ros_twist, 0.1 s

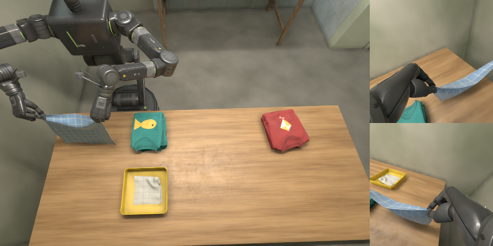R 524 -136 275, 8 42 -90, 100 -7 5, 0, tips 14 40 125, 17 50 125, 6 45 63, -10 43 56, -22 42 51. L 544 111 276, 1 -38 -92, -99 10 -5, 0, tips 14 -39 126, 16 -53 126, 6 -45 63, -10 -43 56, -22 -42 51. Base. Camera 956 496 1074, -42 1 -91, 4 100 -1

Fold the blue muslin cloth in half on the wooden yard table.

right_twist: {linear: {x: -0.056, y: 0.004, z: 0.065}, angular: {x: -0.03, y: 0.13, z: -0.30}}
right_gripper: {position: 0.000}
right_thumb: {thumb_x: 0.000, thumb_y: 0.000, thumb_z: 0.000}
right_index: {index_x: 0.000, index_y: 0.000, index_z: 0.000}
right_middle: {middle_x: 0.000, middle_y: 0.000, middle_z: 0.000}
right_ring: {ring_x: 0.000, ring_y: 0.000, ring_z: 0.000}
right_little: {little_x: 0.000, little_y: 0.000, little_z: 0.000}
left_twist: {linear: {x: 0.067, y: -0.019, z: 0.073}, angular: {x: 0.15, y: 0.08, z: -0.33}}
left_gripper: {position: 0.000}
left_thumb: {thumb_x: 0.000, thumb_y: 0.000, thumb_z: 0.000}
left_index: {index_x: 0.000, index_y: 0.000, index_z: 0.000}
left_middle: {middle_x: 0.000, middle_y: 0.000, middle_z: 0.000}
left_ring: {ring_x: 0.000, ring_y: 0.000, ring_z: 0.000}
left_little: {little_x: 0.000, little_y: 0.000, little_z: 0.000}
cmd_vel: {linear: {x: 0.000, y: 0.000}, angular: {z: 0.00}}
